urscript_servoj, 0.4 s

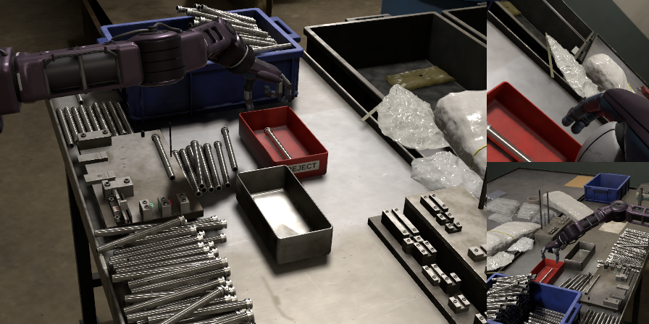R joints 95 10 -109 67 -121 57 -106, 663 15 132, 10 0 -99, 99 -1 10, 60, tips 12 3 104, 20 75 105, 5 76 105, -8 34 55, -18 33 50. Torso joints 680. Camera 95 -1388 906, 30 80 -52, 94 -34 2
servoj([1.6614, 0.1704, -1.9001, 1.1750, -2.1069, 0.9867, -1.8487])
rq_move(67)
set_thumb([0.012, 0.003, 0.104])
set_index([0.020, 0.075, 0.105])
set_middle([0.005, 0.076, 0.105])
set_ring([-0.008, 0.034, 0.055])
set_little([-0.018, 0.033, 0.050])
set_torso([0.680])

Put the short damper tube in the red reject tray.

halt
